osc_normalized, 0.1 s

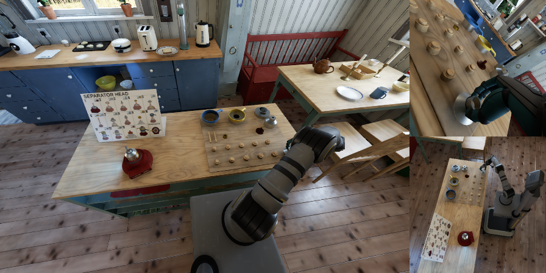R 364 -410 55, 0 0 -100, 95 31 0, 22, tips 13 20 104, 20 55 105, 5 56 105. Base. Head -8 52. Camera 14 146 725, 61 -9 -79, -15 -99 0

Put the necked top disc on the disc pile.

[0.019, 0.070, 0.036, 0.004, 0.000, 0.015, 0.80, 0.000, 0.000, 0.000, 0.000, 0.000, 0.000, 0.000, 0.000, 0.000, 0.000, 0.000, 0.000, 0.000, 0.000]
